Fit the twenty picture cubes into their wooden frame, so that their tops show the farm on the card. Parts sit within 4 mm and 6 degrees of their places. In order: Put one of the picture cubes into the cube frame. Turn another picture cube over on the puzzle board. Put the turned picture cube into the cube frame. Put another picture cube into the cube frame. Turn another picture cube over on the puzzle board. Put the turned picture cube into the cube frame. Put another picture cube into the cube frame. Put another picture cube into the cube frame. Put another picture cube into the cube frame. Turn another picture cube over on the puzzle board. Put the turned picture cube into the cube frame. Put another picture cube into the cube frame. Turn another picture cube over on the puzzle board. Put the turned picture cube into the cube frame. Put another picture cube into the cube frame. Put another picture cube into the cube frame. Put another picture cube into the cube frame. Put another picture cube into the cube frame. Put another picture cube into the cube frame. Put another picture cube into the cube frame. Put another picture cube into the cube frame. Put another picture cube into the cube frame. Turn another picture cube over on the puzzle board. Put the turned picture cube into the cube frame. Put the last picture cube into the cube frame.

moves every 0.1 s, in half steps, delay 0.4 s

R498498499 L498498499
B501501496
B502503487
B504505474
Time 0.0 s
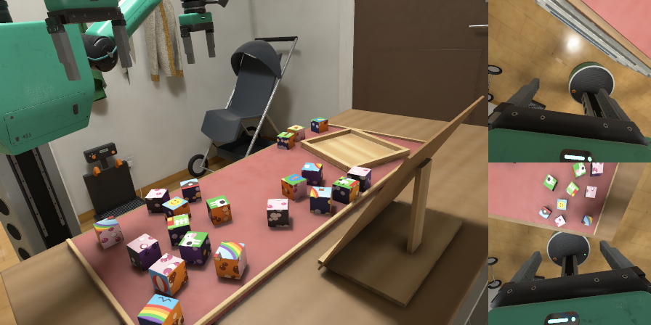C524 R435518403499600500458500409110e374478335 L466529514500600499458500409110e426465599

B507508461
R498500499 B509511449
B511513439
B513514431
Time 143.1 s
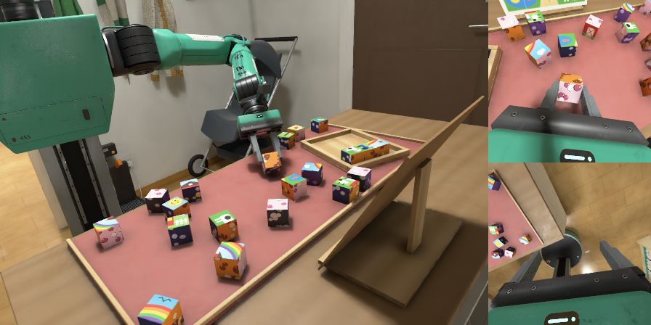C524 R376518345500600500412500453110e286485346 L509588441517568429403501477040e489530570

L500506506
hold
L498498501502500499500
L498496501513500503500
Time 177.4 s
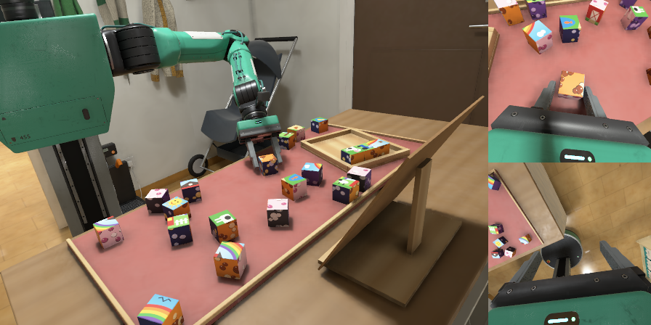C524 R376518346500600500412500453110e285484346 L508592446514578439403500477052e490526570

L499488498561500512500
L498490499544498509500
L499492502524498504500
L499496502
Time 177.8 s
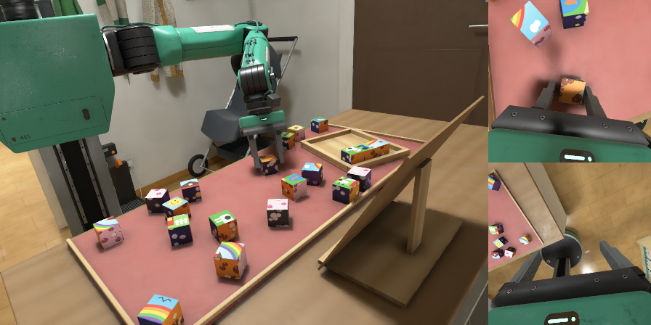C524 R376518345499600500412500453110e286484346 L508590444503599486403500478052e510519546

hold
hold
L494498502
L491498505500500500483
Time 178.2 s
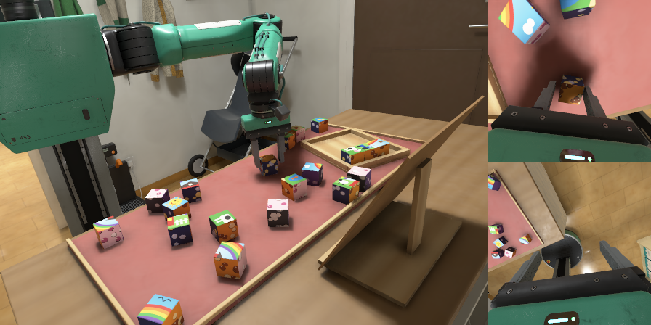C524 R376518345500600500412500453110e285484346 L508590444500600500403500477052e516516535

hold
hold
hold
L498496501
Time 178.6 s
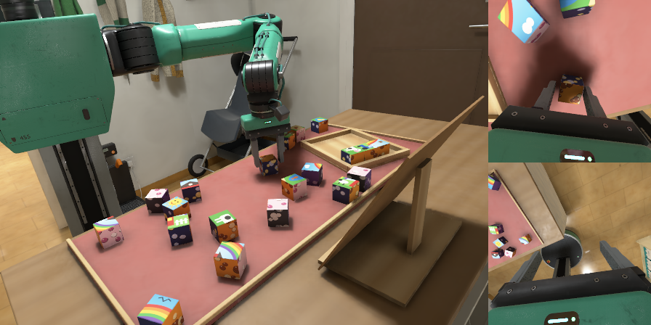C524 R376518345500600500412500453110e285484346 L507590445500600500403500477040e516517535

L498480501
L498458501
L498440501
L498434501498498499500
L499448498489498497500
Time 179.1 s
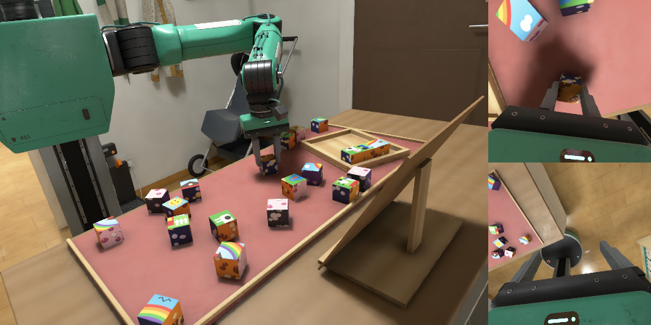C524 R376518345500600500412500453110e285484346 L507588445500600500403500477039e515517536

L501468496474500495500
L502486491451502488500e452532584
L503494487429502484500
L500494485419502483500
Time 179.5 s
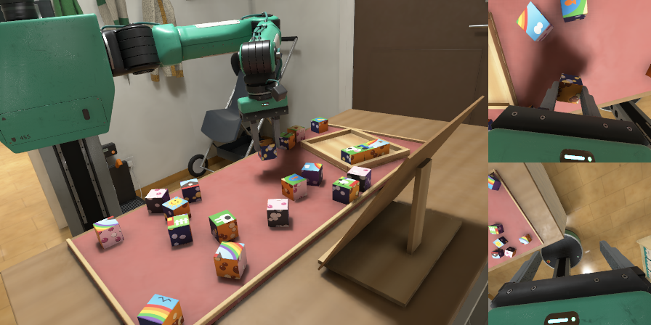C524 R376518345500600500412500453110e285484346 L507576444502600494403500476039e514517539

L500490485421502482500e400548612
L499490490438502486500e418542579
L500498492459500493500e448530543
L499528496478500496500e476512519
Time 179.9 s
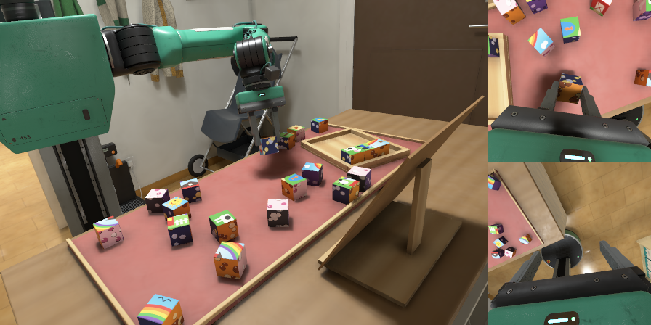C524 R376518346500600500412500453110e285484346 L509575442511588455403500477039e500524560

L498558501493500498509e498508499
L497564503
L497552503e514490490
L495536514e506478500
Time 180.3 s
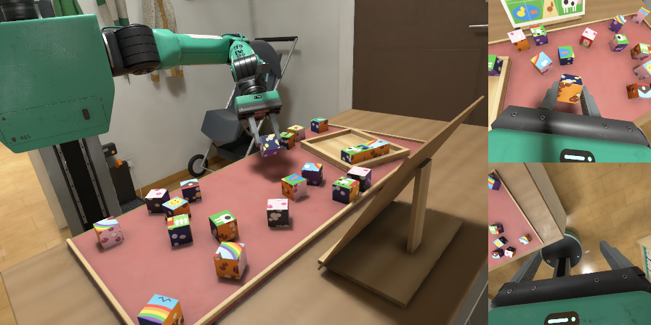C524 R376518345500600500412500453110e286484346 L509576440517568429403500477039e488531571

L492526525
L491522529500500500500
L492524525500500500512
L496516516
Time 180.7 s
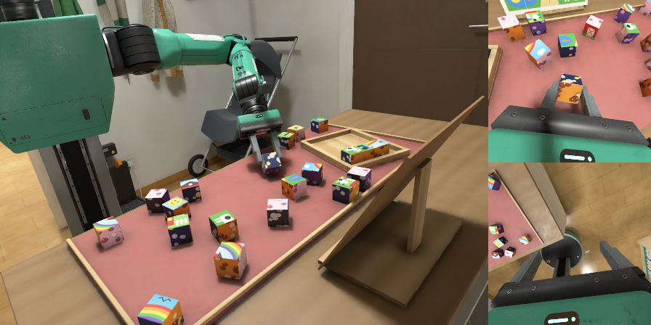C524 R376518345500600500412500453110e286484346 L509588441517568429403500477040e489529570

hold
hold
L498498501504500501500
L498496501513500503500
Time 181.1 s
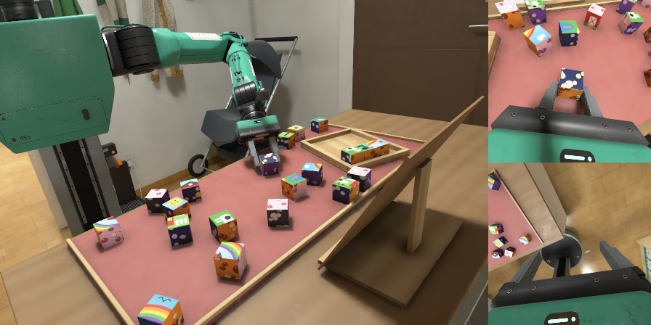C524 R376518345500600500412500453110e286484346 L508592446517567428403500477052e486529573

L500494500529500507500
L501494498551500511500
L503494495568500514500e599468400
L502490493577500516500
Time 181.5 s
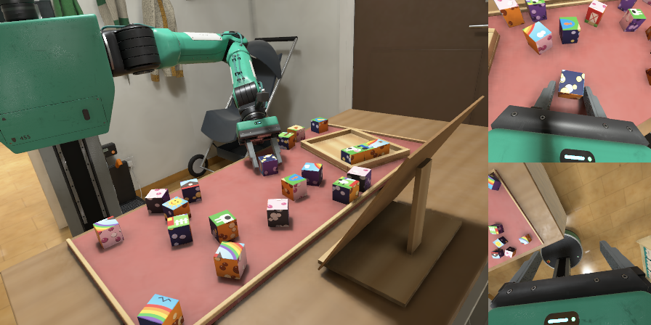C524 R376518346500600500412500453110e286484346 L508592446516571431403500477052e487527572

L501488496576500514500
L498488499561500512500
L498490501543498507500
L499492502524500504500
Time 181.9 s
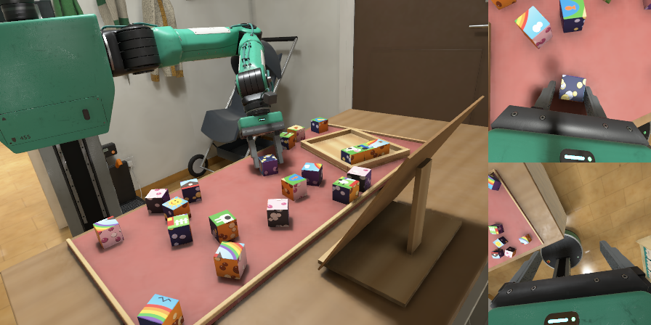C524 R376518345500600500412500453110e286484346 L508591445506596474403500478052e505521554

hold
L498498501500500500500
hold
hold
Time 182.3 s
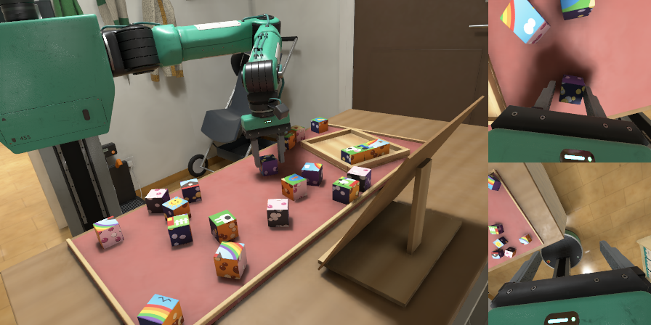C524 R376518345500600500412500453110e285484346 L508590444500600500403500478052e515517535

L494498502
L492500502500500500483
L492498502
L496498501
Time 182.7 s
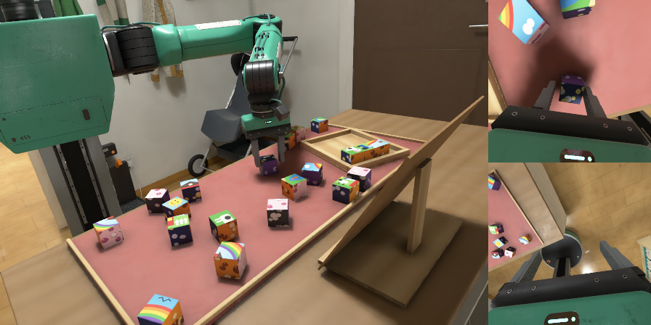C524 R376518345500600500412500453110e285484346 L508590444500600500403500477052e516517535

hold
L498496501
L498480501
L498458501
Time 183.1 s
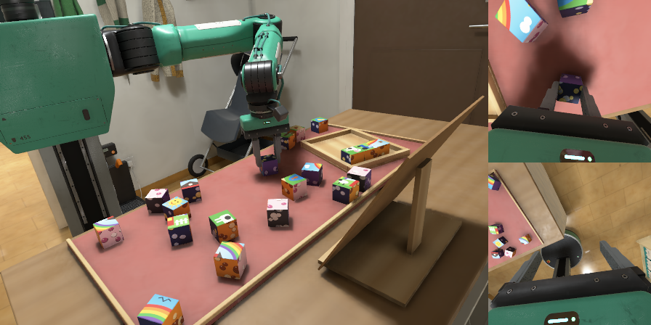C524 R376518345500600500412500453110e285484346 L507590444500600500403500477039e516517535

L498440501
L498434501498498499500
L499448498489498497500
L501468496476500494500
L502486491452502490500
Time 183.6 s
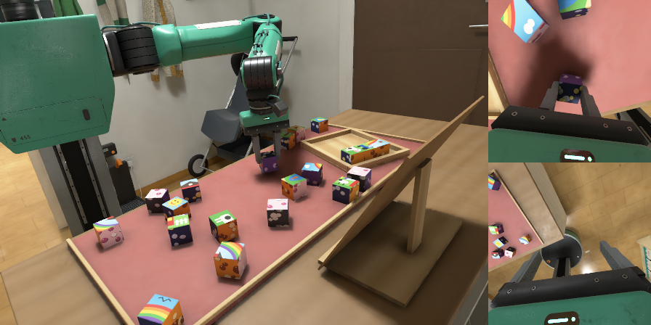C524 R376518345500600500412500453110e285484346 L507583444500600499403500478039e515517536

L503492489430500486500e425546614
L501494487419500483500e404556628
L499490488421502482500e398556613
L500492492438502486500
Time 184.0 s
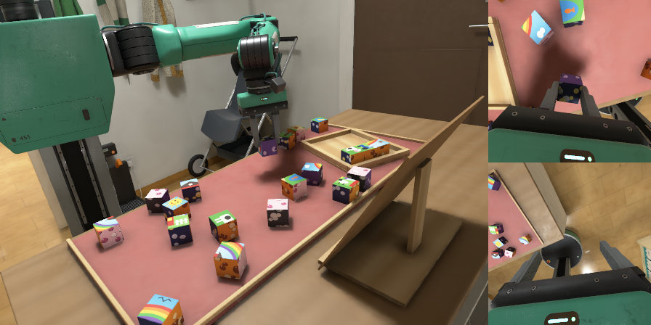C524 R376518345500600500412500453110e285484346 L508575443504598482403500477039e510519546

L500498494458500491500
L499528496478500496500
L498558499491500498509e496510501
L496564501e508504492
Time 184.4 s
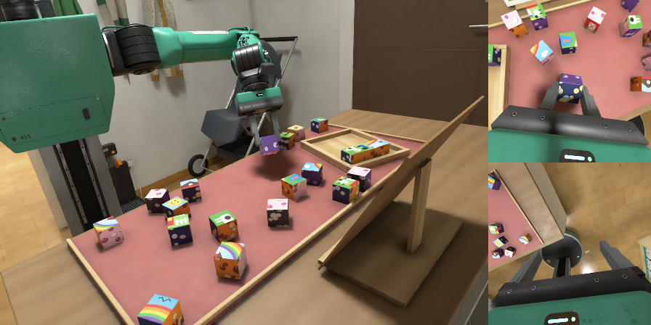C524 R376518346500600500412500453110e285484346 L509574441515575435403500477039e491529568

L497550505e512490491
L494536514e506480498
L492524523
L491520527
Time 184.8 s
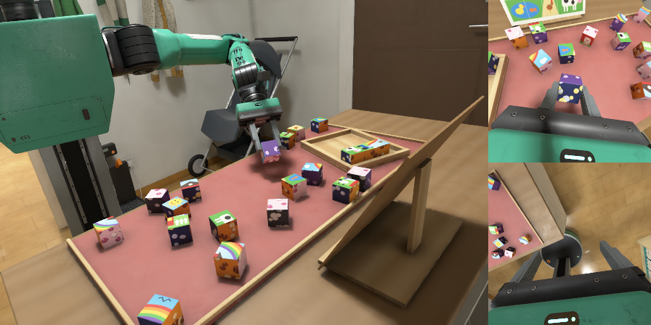C524 R376518345500600500412500453110e286484346 L509582440517568428403500477039e489531570

L493524527502500499512
L496516516
L500506506
hold
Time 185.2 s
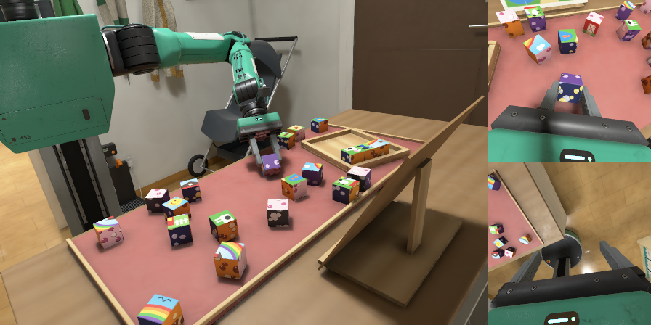C524 R376518345500600500412500453110e286484346 L508589443517567428403500477040e487528572

L498498501502500501500
L498496501513500503500
L500494500529500507500
L501492496551500511500e574474436
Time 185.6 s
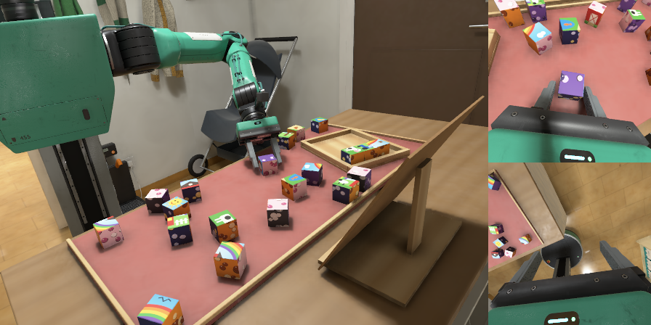C524 R376518345500600500412500453110e286484346 L508592446517568429403500477052e486528573

L501492496568500514500
L503490495576500514500
L499490498576500514500
L498488499561500512500
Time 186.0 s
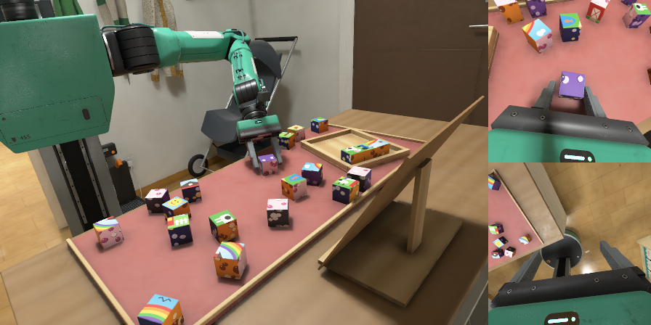C524 R376518346500600500412500453110e286484346 L508592446514578439403500477052e494524566

L498490499544500509500
L498494501522500504500
hold
L499498502502498499500
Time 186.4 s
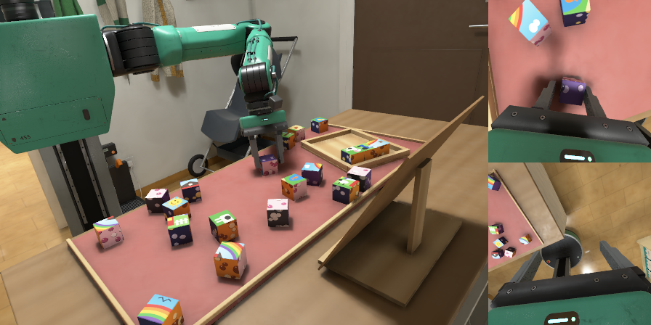C524 R376518345499600500412500453110e286484346 L508590444502599490403500478052e513518541

hold
L498498501500500500500
hold
hold
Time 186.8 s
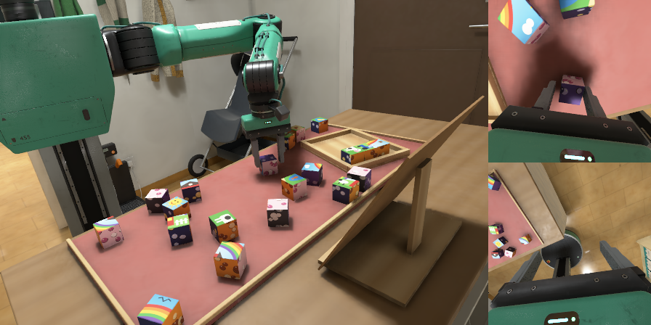C524 R376518346500600500412500453110e285484346 L508590444500600499403500478052e516517535

L495498504
L491498505500498500483
hold
hold
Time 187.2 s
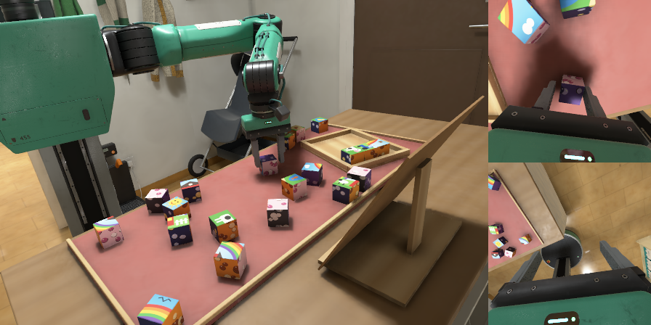C524 R376518345500600500412500453110e285484346 L508590444500600500403500477052e516517535

hold
L498494501
L499478502
L499458502
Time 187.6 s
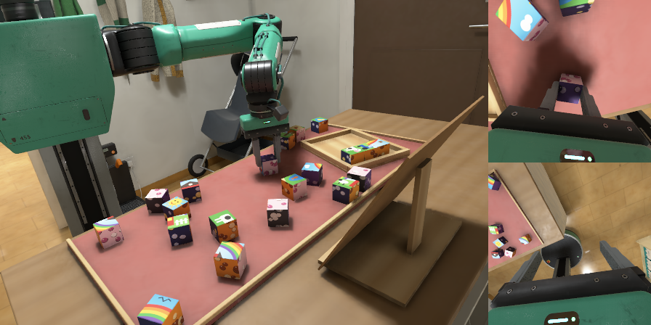C524 R376518345500600500412500453110e285484346 L507590445500600500403500476039e515517536

L498442501
L498434499498500499500
L498448499489500497500
L501468496475500492500
L502486491451500488500e453528579
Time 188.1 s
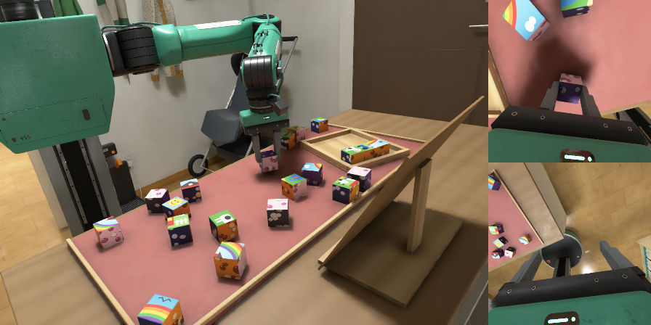C524 R376518345500600500412500453110e285484346 L507584445500600500403500477039e515517537

L503494487430502486500e426544616
L502494485419502483500e405554623
L500492485421502482500e401550608
L499490488438502486500e420540578
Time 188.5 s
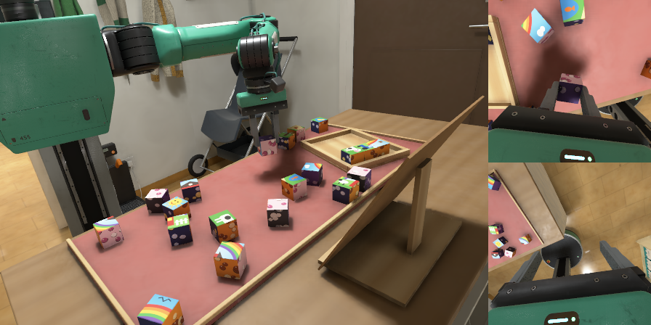C524 R376518345500600500412500453110e285484346 L508575444504599487403501477039e510519546

L500498494458502491500
L499528496478500496500
L498558501491500498509
L498562501
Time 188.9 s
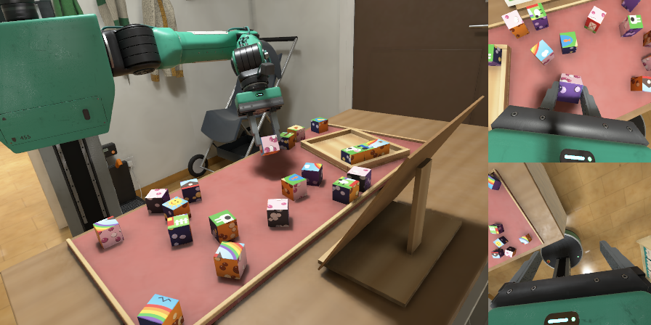C524 R376518346500600500412500453110e285484346 L509575441515578439403500477039e491529568

L497552505
L494536514e504486499
L492524525
L491520527
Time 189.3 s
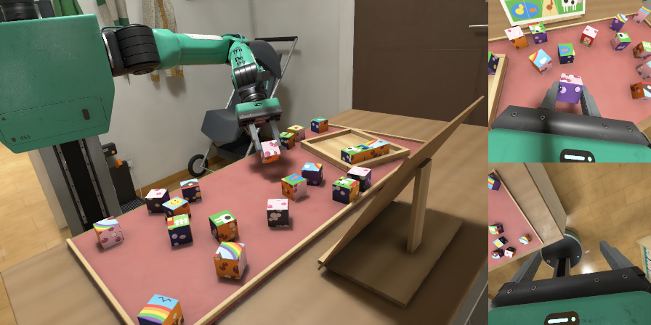C524 R376518345500600500412500453110e286484346 L509582440517568428403500477039e489530570

L492524525502500501512
L496518516
hold
hold
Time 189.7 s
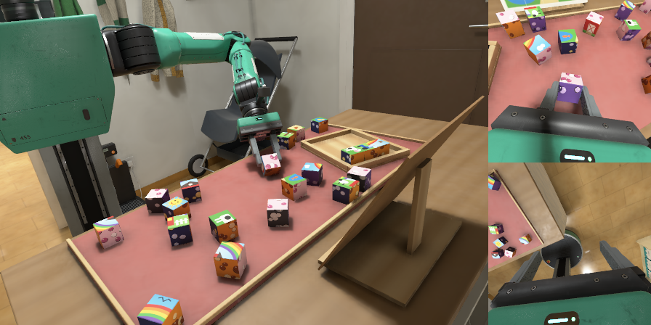C524 R376518345500600500412500453110e286484346 L508589443517567428403500477040e487528572

L498496501502500499500
L498494501513500503500
L500494500528500505500
L501494498548500510500e569476435
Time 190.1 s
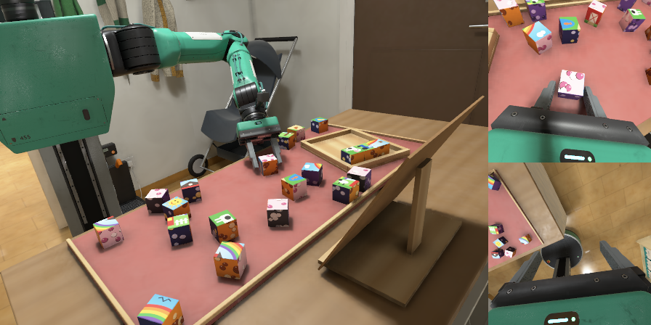C524 R376518345500600500412500453110e286484346 L508592446517568429403500477052e486528573

L501494496566498515500
L501490496577498516500
L499490496577500516500
L499488498563500512500
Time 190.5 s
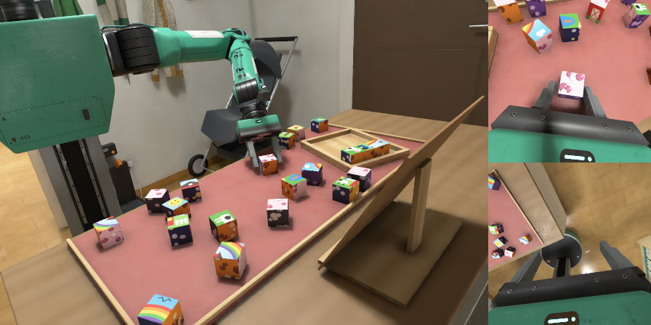C524 R376518346500600500412500453110e286484346 L508592446513581443403500477052e494524566

L498490501544500509500
L499494502522500504500
hold
L498498501502500499500
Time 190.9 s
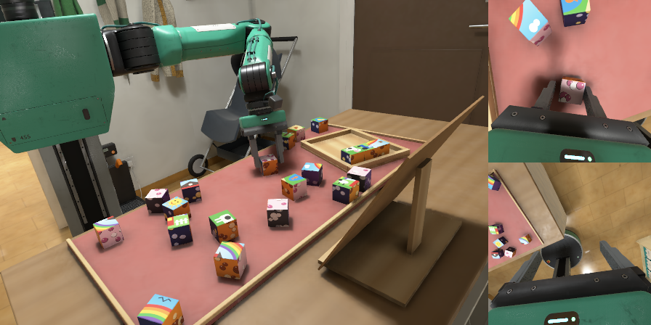C524 R376518345499600500412500453110e286484346 L508590444503599485403500477052e513518541

hold
hold
L494498502
L491498505500500500483
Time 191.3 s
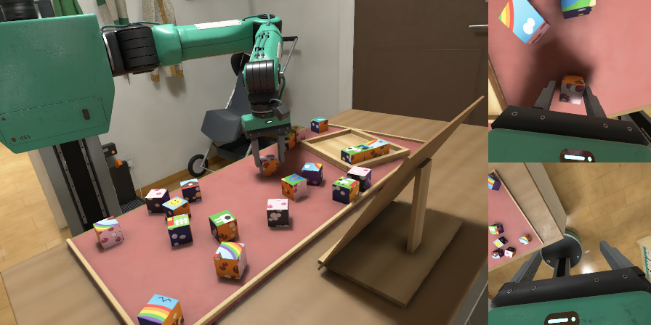C524 R376518346500600500412500453110e285484346 L508590445500600500403500477052e516517535

hold
hold
hold
L498494501
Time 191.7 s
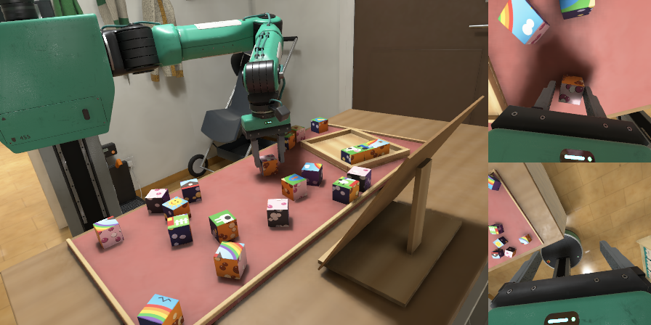C524 R376518345500600500412500453110e285484346 L508590445500600500403500477051e516517535

L498478501
L498458501
L498442501
L498434501498500499500
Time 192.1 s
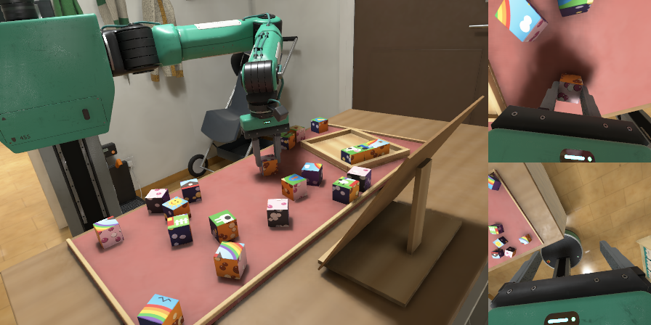C524 R376518345500600500412500453110e285484346 L507589445500600500403500477039e516517535

L499448498489500497500
L501468496474500495500
L502486491449500489500e452530582
L503494487429500484500e426548616
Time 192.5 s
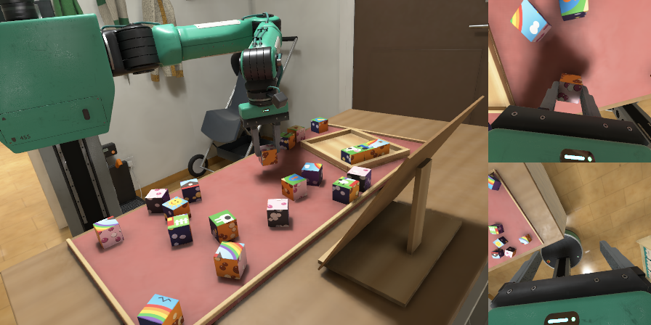C524 R376518345500600500412500453110e285484346 L507579445500600499403500478039e515516537

L500494485421500482500
L501490487421502484500
L500492492439502488500
L498498494458500491500e443530551
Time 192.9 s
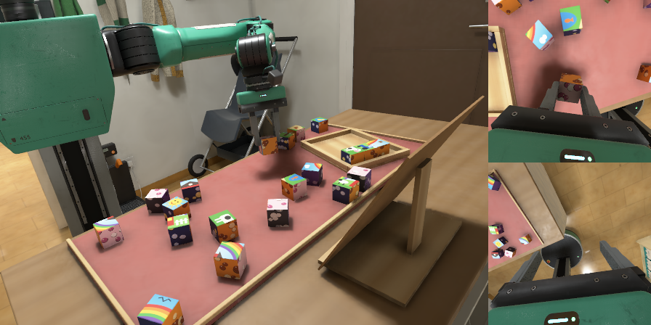C524 R376518346500600500412500453110e285484346 L509575442510592461403500477039e505522553

L497528497478500496500
L498558499491500498509
L498564501
L497552505
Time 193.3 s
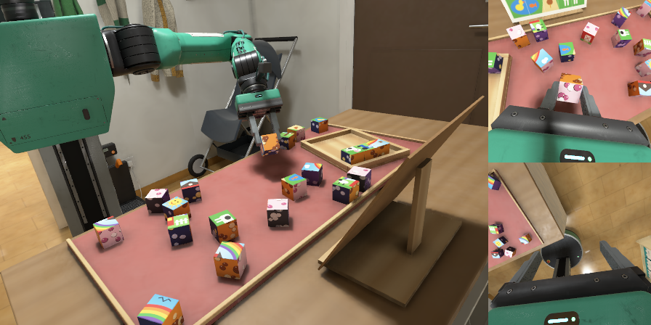C524 R376518345500600500412500453110e285484346 L509575440517569430403500477039e489529570

L494536514e504486499
L492524525
L491520527
L492524525500500500512
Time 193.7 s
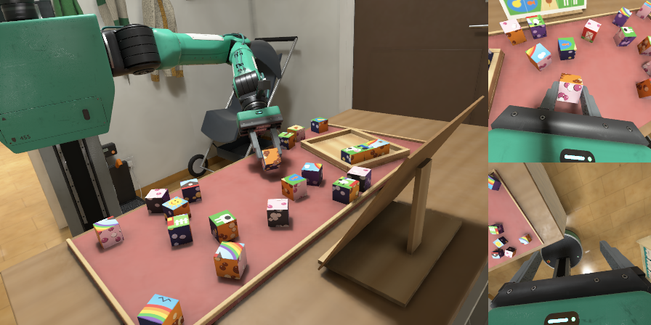C524 R376518345500600500412500453110e286484346 L509586440517568428403500477040e489530570

L496516516
hold
hold
L498498501504500501500
